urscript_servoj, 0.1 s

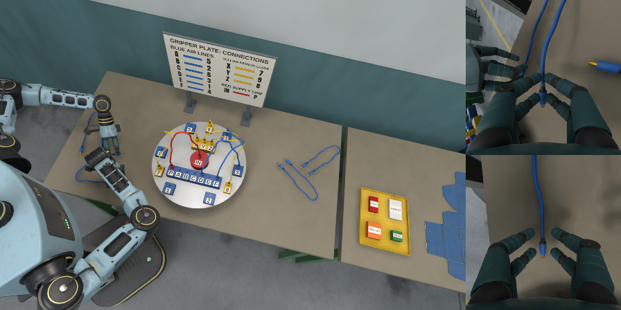R joints 59 -10 -95 86 59 -89 46, 279 147 814, 0 0 -100, 61 79 0, 23, tips 18 -20 131, 19 20 131, -19 20 131, -19 -20 131. L joints 40 76 -67 104 115 -75 -85, 319 258 841, -35 -57 -74, 5 78 -62, 2, tips 18 8 132, 19 -10 132, -19 -12 130, -19 11 130. Torso joints 705. Base. Camera 390 -414 1939, 30 29 -91, 80 -60 7
servoj([1.0301, -0.1822, -1.6601, 1.5014, 1.0380, -1.5534, 0.8010]) # right
rq_move(202) # right
set_thumb([0.018, -0.020, 0.131]) # right
set_index([0.019, 0.020, 0.131]) # right
set_middle([-0.019, 0.020, 0.131]) # right
set_ring([-0.019, -0.020, 0.131]) # right
servoj([0.6958, 1.3191, -1.1689, 1.8134, 2.0133, -1.3101, -1.4881]) # left
rq_move(251) # left
set_thumb([0.018, 0.008, 0.132]) # left
set_index([0.019, -0.010, 0.132]) # left
set_middle([-0.019, -0.012, 0.130]) # left
set_ring([-0.019, 0.011, 0.130]) # left
set_torso([0.705])
set_base([0.000, 0.000, 0.0000])

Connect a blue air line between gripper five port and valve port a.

servoj([0.9967, -0.1796, -1.6898, 1.4641, 1.0076, -1.5040, 0.7923]) # right
rq_move(255) # left
set_thumb([0.018, -0.018, 0.117]) # left
set_index([0.019, 0.025, 0.108]) # left
set_middle([-0.019, 0.020, 0.111]) # left
set_ring([-0.019, -0.021, 0.110]) # left
set_base([0.000, 0.000, -0.0003])
